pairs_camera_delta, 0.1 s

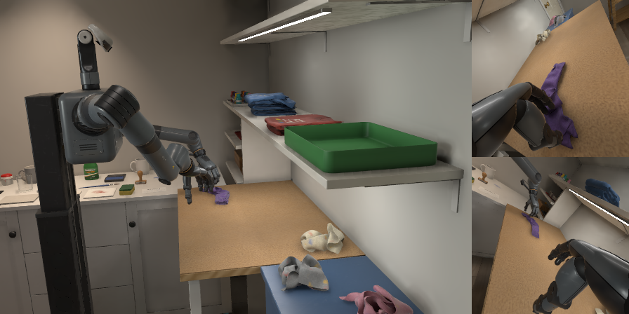R -144 135 1578, 11 92 37, 45 -37 81, 80, tips 17 -2 124, 28 95 124, 6 95 125, -17 95 121. L -144 128 2141, 3 97 23, -74 -13 66, 45, tips 17 -16 123, 26 -77 125, 6 -77 125, -15 -77 121. Base. Camera 1463, -4 -97 -22

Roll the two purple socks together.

R: rotation rx=+0.1 ry=+0.1 rz=-0.1 grip=-1 thumb thumb_x=+0 thumb_y=+0 thumb_z=+0 index index_x=+0 index_y=-1 index_z=+1 middle middle_x=+0 middle_y=+0 middle_z=+0 ring ring_x=+0 ring_y=+0 ring_z=+0 | L: position x=+0 y=+6 z=+1 rotation rx=-0.5 ry=+0.1 rz=-0.5 grip=-1 thumb thumb_x=+0 thumb_y=+0 thumb_z=+0 index index_x=+0 index_y=+0 index_z=+0 middle middle_x=+0 middle_y=+0 middle_z=+1 ring ring_x=+0 ring_y=+0 ring_z=+0 | base forward=+0 left=+0 turn_left=+0.0
